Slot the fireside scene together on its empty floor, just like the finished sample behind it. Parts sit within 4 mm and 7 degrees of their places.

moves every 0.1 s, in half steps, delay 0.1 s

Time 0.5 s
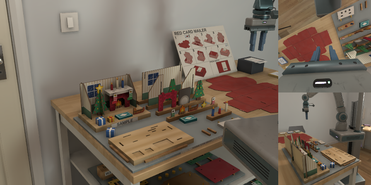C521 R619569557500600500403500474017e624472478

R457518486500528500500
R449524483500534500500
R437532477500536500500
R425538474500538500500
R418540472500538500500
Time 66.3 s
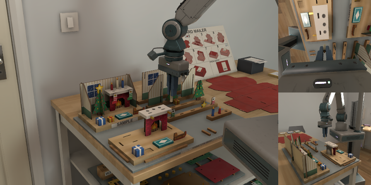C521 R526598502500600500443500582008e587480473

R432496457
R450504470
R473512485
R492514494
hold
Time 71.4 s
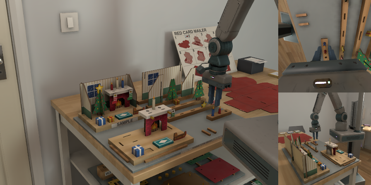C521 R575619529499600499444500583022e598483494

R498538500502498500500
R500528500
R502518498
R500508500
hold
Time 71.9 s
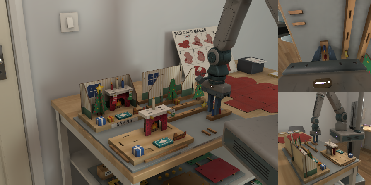C521 R575628529499600500443499582022e594488500

hold
hold
R500500500500500500478
hold
hold
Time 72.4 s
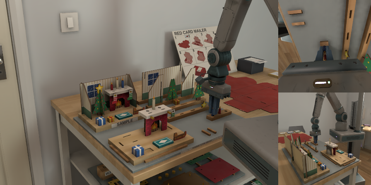C521 R574628529499600500443499582009e593488500

hold
R500492500
R500476500
R492454494
R477434487500502500500
R457432476
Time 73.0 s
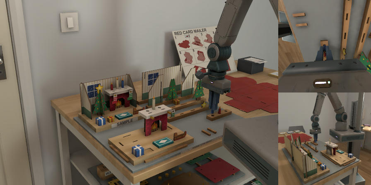C521 R573621528499600500443499582008e595485496

R436444463
R424458456e490486456
R418468454e484494467
R415474452
R413476452
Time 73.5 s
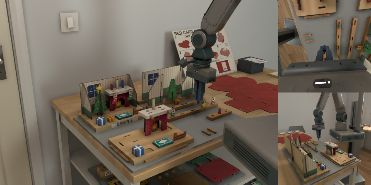C521 R554608517499600500444499583008e594479482

R413474452
R415474452
R417476452
R418478454
R424482458
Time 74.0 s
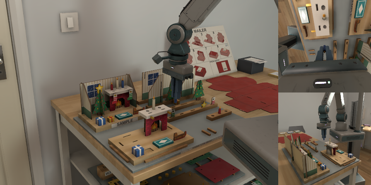C521 R531601504499600500444500583008e587480475

R436490463
R455500474
R477510487
R492512496
hold
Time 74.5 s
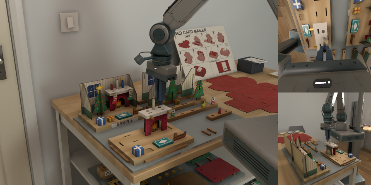C521 R518601497499600500444500583008e580483472

hold
R502500500
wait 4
R500504500498500500500
R500510500
R500514500
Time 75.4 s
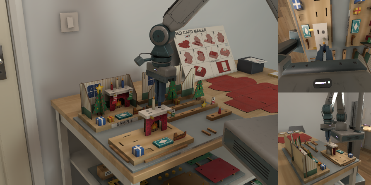C521 R518602497499600499444500583008e579484472

R500512500
R500512500
R500512500
R500514500
R500514500
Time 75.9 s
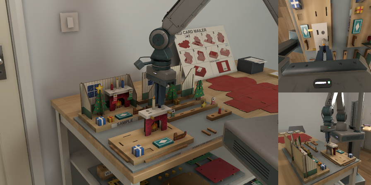C521 R518605497499600499444500583008e577485473

R500506500
R500502498
hold
hold
R500502500500500500510
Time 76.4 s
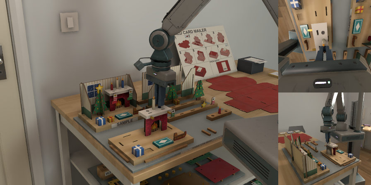C521 R518605497499600499444500583008e577485473

hold
hold
hold
R502488500
R502468500
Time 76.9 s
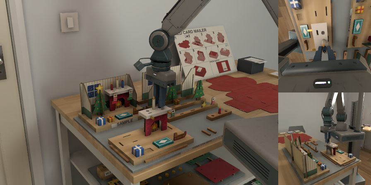C521 R518605497499600499444500583018e577485473

R512454507
R533452520
R556466533
R576494544
R585518550500500500504
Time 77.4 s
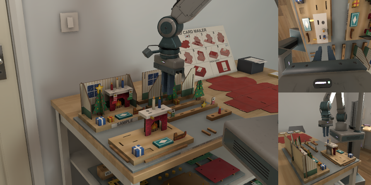C521 R527595502499600499444500583018e586480472

R587530550
R587532550
R587532550
R585530550
R585530550
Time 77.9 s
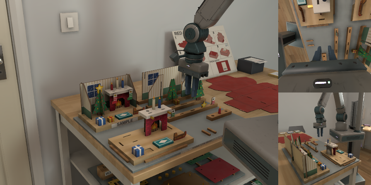C521 R550604516499600499444500583022e594478478

R587532550
R587532550
R583532548
R578534544
R568536539502498498500
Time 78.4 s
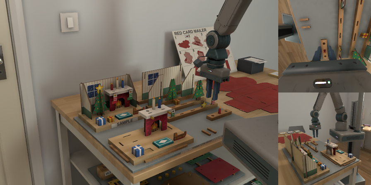C521 R574612529499600500444500583022e599479488

R549536528
R527538515
R510540505
R502540502
R500540500
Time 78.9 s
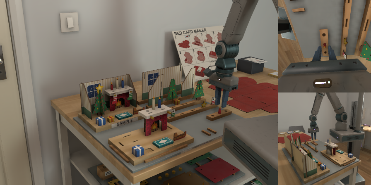C521 R583623534500600500443500582022e600484498

R500534500
R500524500
R500514500
hold
hold
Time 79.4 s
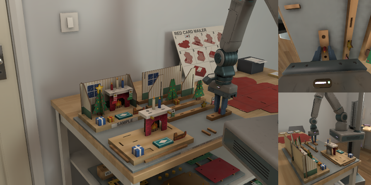C521 R583630534500600500443500582022e597489504

hold
R500500500500500500478
hold
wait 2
R500492500
R500476500
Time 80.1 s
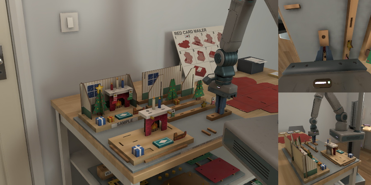C521 R583630534500600500443500582008e597489505

R494454496e520472467
R477432487
R459426474
R436434461
R424448456
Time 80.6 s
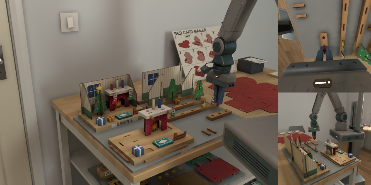C521 R578616532500600500443499582008e600481493

R419458452
R417462450
R415464450
R415464450
R415462450
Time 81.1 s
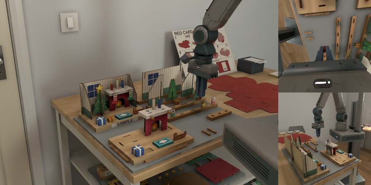C521 R556604519500600500443500582008e596477479

R415462450
R415464448
R415464448
R417464450
R415466450500502502500
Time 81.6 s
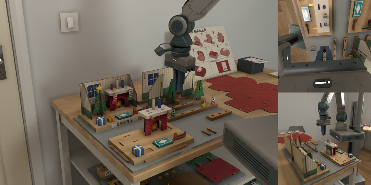C521 R533594505500600500443500582008e591478472

R415470450
R419488452
R430520458
R448548469
R473562485
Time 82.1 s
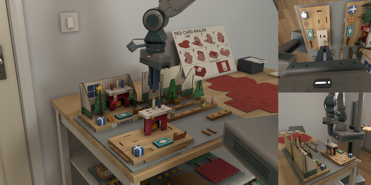C521 R511590492500600500444500583008e580482468

R494558496
R500542500
R502524500
hold
hold
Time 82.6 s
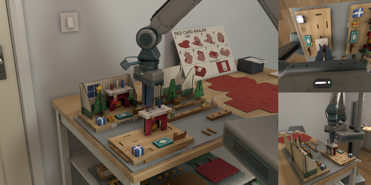C521 R507603490499600500444500583008e572487470

hold
hold
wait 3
R498504500498500500500
R498510500
R500514500498500498500
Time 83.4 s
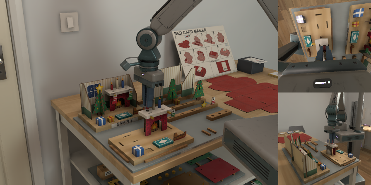C521 R507603490499600499444500583008e572488470

R500512500
R500510502
R502512502
R502516500
R500518498502500502500
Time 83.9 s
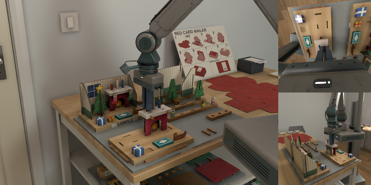C521 R507606490500600499444501583008e570489471

R500510498
R502502500
R500500500
hold
hold
R500500500500500500510
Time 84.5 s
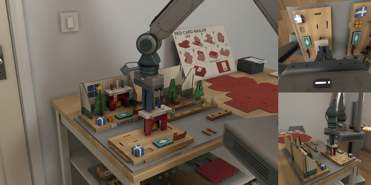C521 R507607490499600500444500583008e570489471

hold
hold
hold
R500498500
R500478500
R502452502
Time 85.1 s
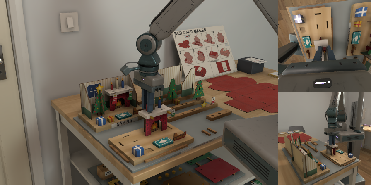C521 R507607490499600500444500583018e570489471

R506434510
R515430519
R534448546
R556474573500500500497
R567496589
